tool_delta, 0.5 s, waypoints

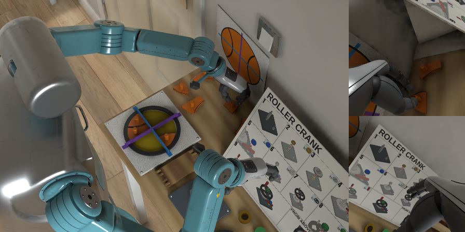R 126 1341 610, 0 100 0, 93 0 38, 96, tips 15 -12 123, 21 106 124, 4 106 125. L 114 1529 979, -1 100 0, -97 -1 24, 14, tips 16 -32 124, 21 -61 125, 4 -61 125. Camera 1576, -4 86 52, 100 4 0

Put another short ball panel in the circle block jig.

R500500500 L500501521500500500501t500500500i500500500m500500500
